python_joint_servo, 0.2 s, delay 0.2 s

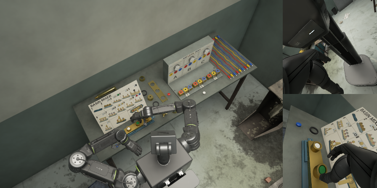R joints 61 41 -79 110 51 -55 27, 494 -54 92, 0 1 -100, 70 71 1, 46, tips 13 10 105, 20 69 105, 5 69 105, -8 34 55, -18 32 50. L joints 116 44 -119 133 136 -62 -86, 262 100 220, 1 0 -100, 89 45 1, 78, tips 12 7 104, 18 -82 106, 4 -85 105, -10 -85 102, -24 -85 87. Torso joints 790. Base. Camera -209 191 1692, 48 -22 -85, -53 -85 -8
right.servo_j([1.070, 0.715, -1.383, 1.915, 0.893, -0.955, 0.465])
right.gripper.move(0.046)
right.move_thumb(0.013, 0.010, 0.105)
right.move_index(0.020, 0.069, 0.105)
right.move_middle(0.005, 0.069, 0.105)
right.move_ring(-0.008, 0.034, 0.055)
right.move_little(-0.018, 0.032, 0.050)
left.servo_j([2.023, 0.766, -2.068, 2.330, 2.374, -1.077, -1.497])
left.gripper.move(0.078)
left.move_thumb(0.012, 0.007, 0.104)
left.move_index(0.018, -0.082, 0.106)
left.move_middle(0.004, -0.085, 0.105)
left.move_ring(-0.010, -0.085, 0.102)
left.move_little(-0.024, -0.085, 0.087)
torso.move(0.790)
base.move(0.000, 0.000, 0.000)

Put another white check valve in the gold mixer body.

right.servo_j([0.955, 1.024, -1.297, 2.088, 0.764, -0.975, 0.731])
right.move_thumb(0.013, 0.009, 0.105)
right.move_little(-0.018, 0.033, 0.050)
left.servo_j([2.022, 0.765, -2.069, 2.329, 2.374, -1.077, -1.497])
left.move_index(0.018, -0.085, 0.105)
left.move_little(-0.023, -0.085, 0.088)
